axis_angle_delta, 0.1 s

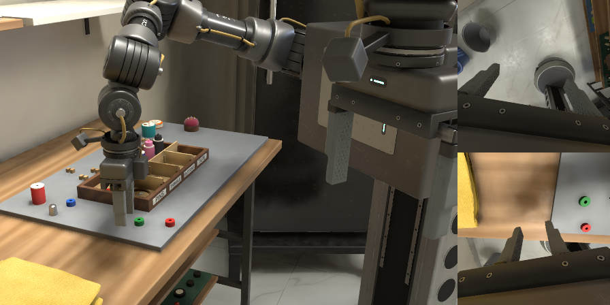R 568 -129 100, 1 0 -100, -58 -81 0, 39. L 499 406 352, 0 0 -100, 0 -100 0, 110. Camera 832 691 549, -48 -80 -36, -86 51 2

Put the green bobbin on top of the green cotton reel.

right position: -3.1 -4.9 -1.3; rotation: -0.11 0.99 0.00 0.3
left position: 0.0 0.0 0.0
